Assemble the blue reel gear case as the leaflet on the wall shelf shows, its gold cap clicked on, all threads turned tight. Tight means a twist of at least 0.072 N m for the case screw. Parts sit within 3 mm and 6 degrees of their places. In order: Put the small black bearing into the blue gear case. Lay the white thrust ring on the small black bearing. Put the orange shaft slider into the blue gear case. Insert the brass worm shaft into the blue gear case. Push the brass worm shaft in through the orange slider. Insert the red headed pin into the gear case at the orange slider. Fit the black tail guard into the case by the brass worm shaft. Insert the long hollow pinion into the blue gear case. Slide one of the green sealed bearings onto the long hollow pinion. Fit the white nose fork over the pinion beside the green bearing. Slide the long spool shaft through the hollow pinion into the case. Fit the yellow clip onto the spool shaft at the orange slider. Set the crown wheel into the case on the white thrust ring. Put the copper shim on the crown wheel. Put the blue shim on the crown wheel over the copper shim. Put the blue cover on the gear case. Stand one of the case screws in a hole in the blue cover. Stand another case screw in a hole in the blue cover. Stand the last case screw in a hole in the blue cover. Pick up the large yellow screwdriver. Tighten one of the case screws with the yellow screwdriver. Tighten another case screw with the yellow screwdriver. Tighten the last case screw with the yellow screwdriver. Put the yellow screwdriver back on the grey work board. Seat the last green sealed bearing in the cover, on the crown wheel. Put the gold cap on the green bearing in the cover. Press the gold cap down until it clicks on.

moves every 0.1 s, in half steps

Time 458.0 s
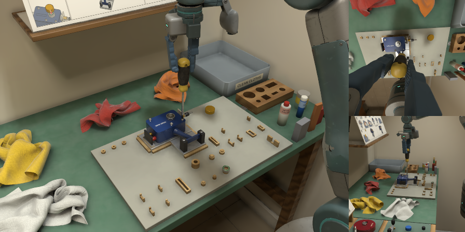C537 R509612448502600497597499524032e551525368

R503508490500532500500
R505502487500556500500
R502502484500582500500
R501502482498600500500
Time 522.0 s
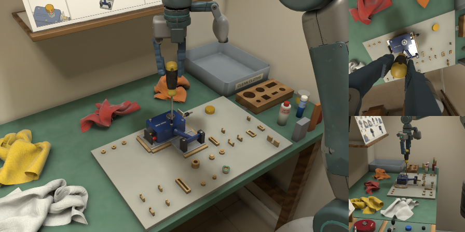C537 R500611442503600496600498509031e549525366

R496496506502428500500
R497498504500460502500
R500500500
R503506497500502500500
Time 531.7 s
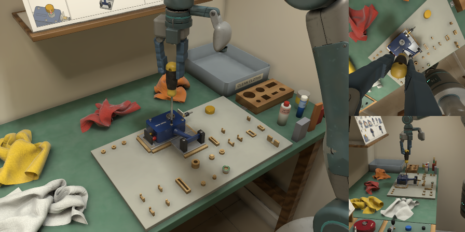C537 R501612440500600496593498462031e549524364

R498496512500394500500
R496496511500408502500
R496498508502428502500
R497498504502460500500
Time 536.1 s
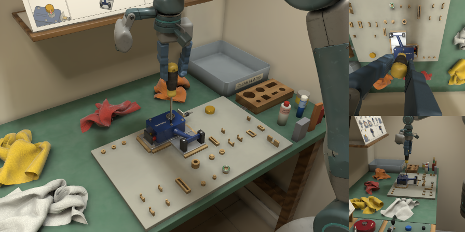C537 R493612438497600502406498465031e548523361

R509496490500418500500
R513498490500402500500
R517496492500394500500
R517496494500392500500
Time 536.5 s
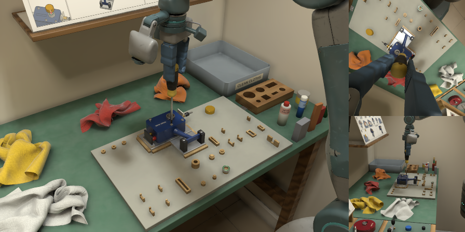C537 R496612436496600500452498412031e550522360

R516498499499392498500
R515498500499392498500
R515498503500390498500
R514498506502390500500
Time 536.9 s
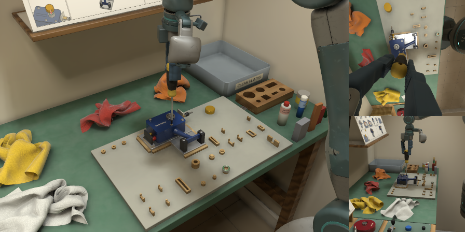C537 R499612437498600496529497404031e550522362

R513498509502392500500
R511496511502392501500
R508496513500390500500
R504498513500390500500
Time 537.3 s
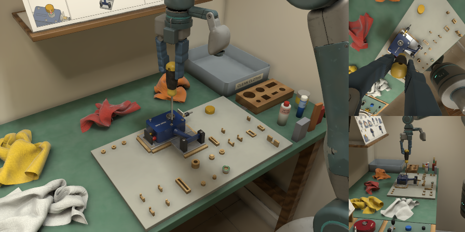C537 R501612440500600495589498454031e550523364

R499498513502392499500
R496496512503394501500
R498496509502408500500
R498498506500430500500
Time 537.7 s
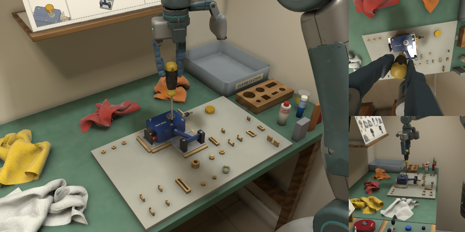C537 R500612442503600497597498523031e548525366

R497498504500460500500
R500500500
R501504496501502503500
R501508496501506503500
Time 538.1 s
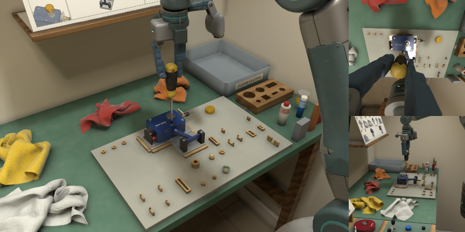C537 R500613443502600497595499532031e548525366

R501506498500504500500
hold
hold
hold
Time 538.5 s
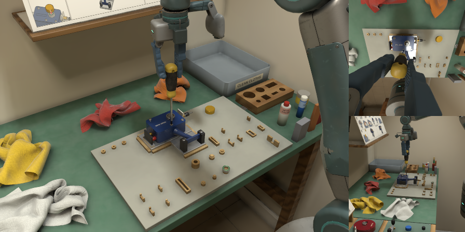C537 R500613443503600496595499531031e548526367

R504504495500520500500
R505504491500542500500
R506504487500562500500
R504502487500574498500
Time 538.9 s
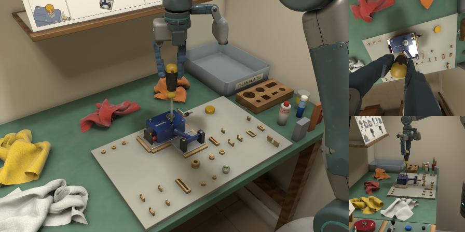C537 R500613441501600496600499499031e549525366

R503502486498580500500
R501502486498582500500
R498502484500582500500
R496502484499580498500
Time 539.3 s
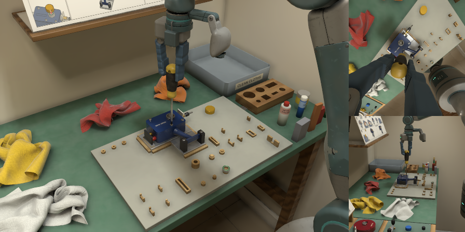C537 R500613439499600497583499444031e550523364

R495502487497580499500
R496502488498582501500
R493502487499582501500
R492502490499578502500
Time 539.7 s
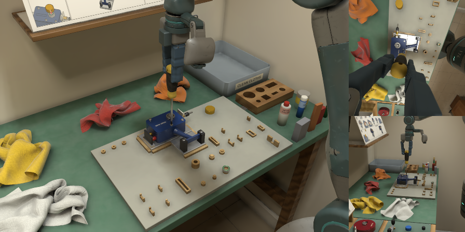C537 R499613437498600497538498408031e550522362

R501498498500500500500
hold
hold
hold
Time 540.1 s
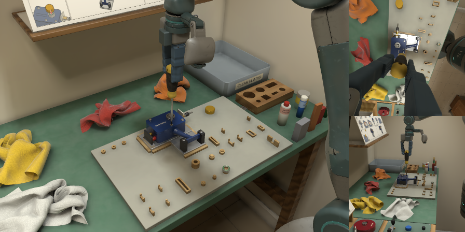C537 R499613437498600497545498411031e550522362

hold
hold
R501500498500504500500
R502500496500506500500
R500500496500512500500
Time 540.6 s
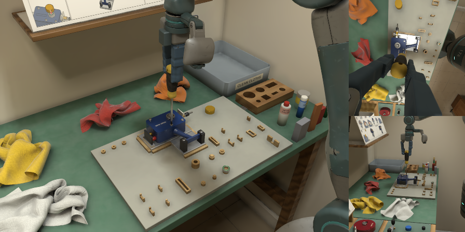C537 R499613437498600497543498410031e551522362

R500500496500514500500
R500500496500510500500
hold
hold
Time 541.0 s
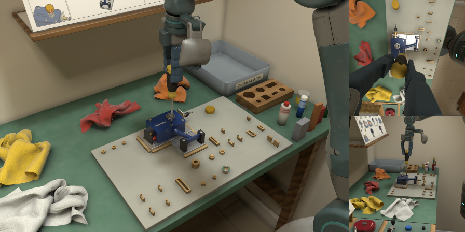C537 R499613437497600498536499407031e551522361

R501500498498506499500
R501500498498510499500
R500500496500512500500
R499500496500512500500
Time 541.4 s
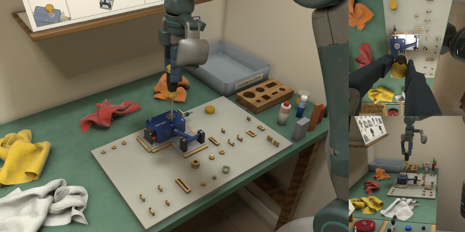C537 R499613437497600497532498405031e551522361

hold
hold
hold
R503500497500494500500
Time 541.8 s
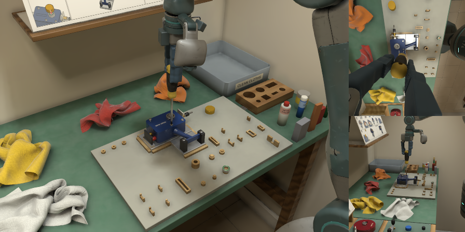C537 R499613437497600498528498404031e551522361

R502498499500488500500
R503496499500488500500
R503492499
R501488496
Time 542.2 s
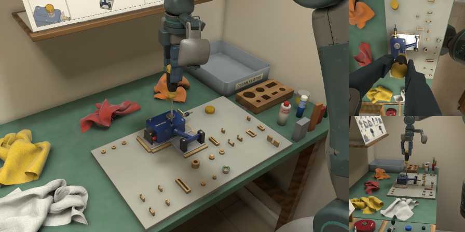C537 R499613437497600497535498406031e551522361

R501484496500498500500
R503482499500488500500
R504482501500480500500
R502486501500484500500
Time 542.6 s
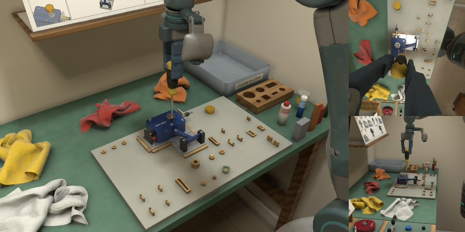C537 R499610437498600497542498409031e551522361

hold
hold
hold
R497496501500490500500
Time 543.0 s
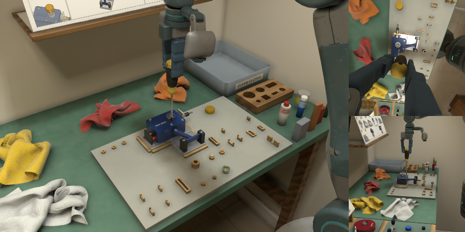C537 R499610437498600497544498410031e551522361

R494496504500478500500
R485498508500458500500
R478498513500440500500
R474498516500430500500
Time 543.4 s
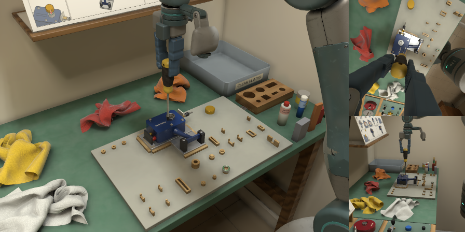C537 R496609439499600496568498427031e548524364

R474496517500426500500
R473496517503424500500
R473496517503424501500
R473498518500426500500
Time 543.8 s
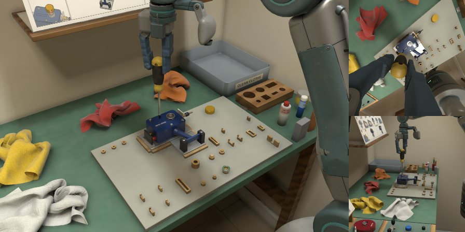C537 R490609443501600496596498473031e544528369

R474496518500426500500
R474498518500428500500
R476496514502432500500
R483496510502448500500
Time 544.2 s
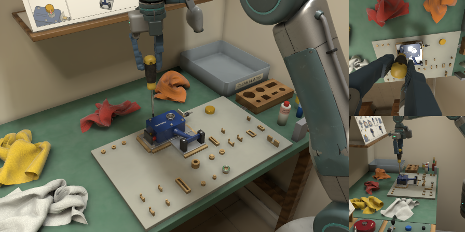C537 R485609447504600497597497525031e539533373

R490496506500468502500
R497496503499484502500
R500498500
hold
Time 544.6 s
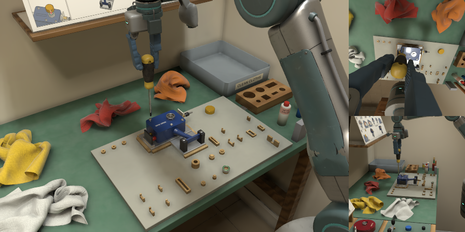C537 R483609448503600497592498540031e538534374

hold
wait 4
R501500498
R501502498
R501504498
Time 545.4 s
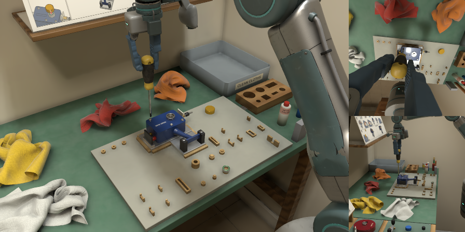C537 R483610448503600497592498540031e538534374

R502502496
R503502497
R503500499
R501500498
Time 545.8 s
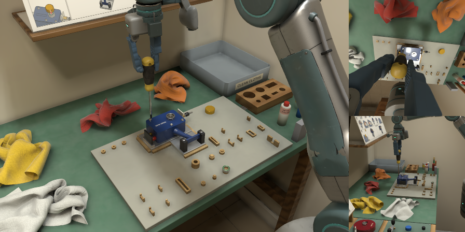C537 R484611448503600497592498540031e538534374

R501500498
R501502498
hold
R501500498
R501502498
R501496498500500500490
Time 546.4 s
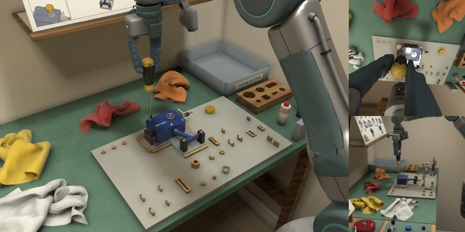C537 R483612448503600497592498540031e537534374

hold
hold
R502498496
hold
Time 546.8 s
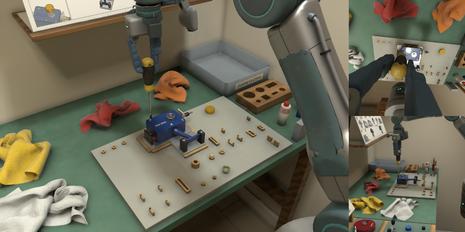C537 R483612448504600497592498540031e537534374

hold
R501496498
R501494498
R501492498
R500492500
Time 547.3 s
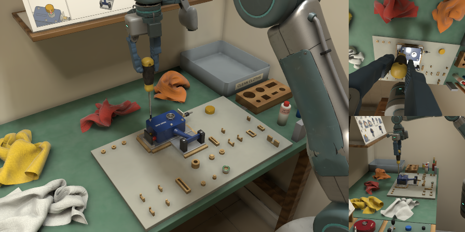C537 R483611448504600497592498540031e537534374

hold
R499498502
hold
hold
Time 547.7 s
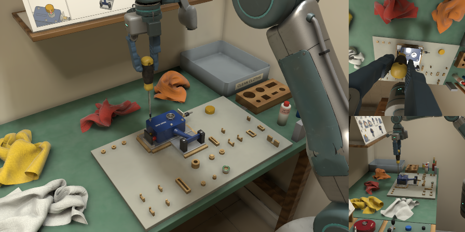C537 R483611449504600497592498540031e537534375

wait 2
R502496496
hold
R502498496
R501500498
R501500498
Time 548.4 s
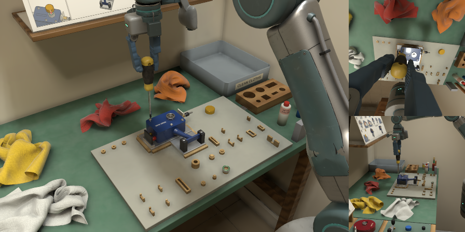C537 R483611449504600497592498540031e537534375

R503500499
R503502499
hold
R501500498
R501498498
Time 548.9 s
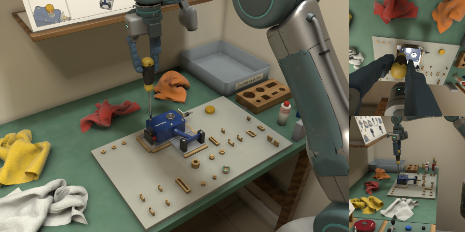C537 R483612449504600497592498540031e537534375

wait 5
R502496496
R502494496
R502492496
R503492497
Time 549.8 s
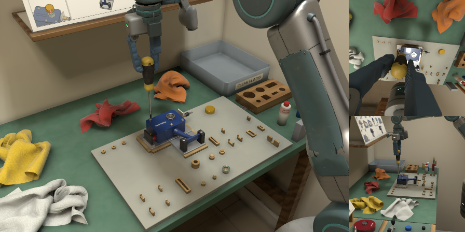C537 R483611449504600497592498540031e537534375

hold
R505498498
hold
hold
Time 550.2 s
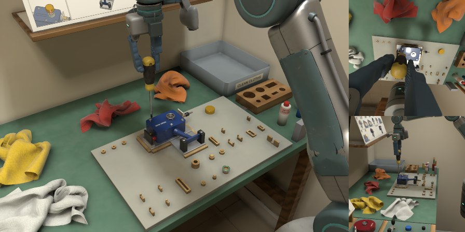C537 R484611449504600497592498540031e538534374

R501496498
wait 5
R501500498
hold
R501500498
R501500498
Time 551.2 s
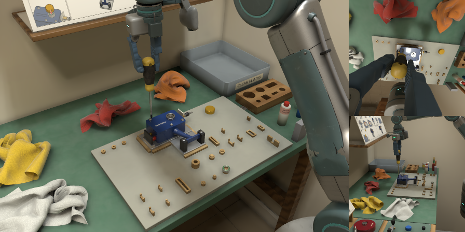C537 R484611449504600497592498540031e538534375

R502502496
hold
R501496498
hold
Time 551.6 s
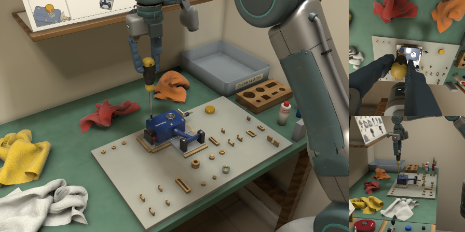C537 R484611449503600497592498540031e538534375

hold
hold
hold
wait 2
R500496496
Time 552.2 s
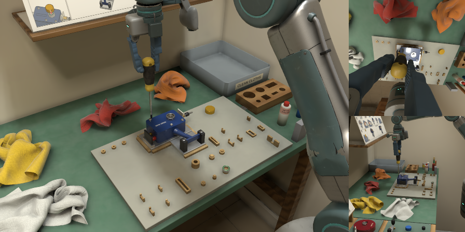C537 R484611449504600497592498540031e538534375

R498494495
R498492495
R497494497
R497496497
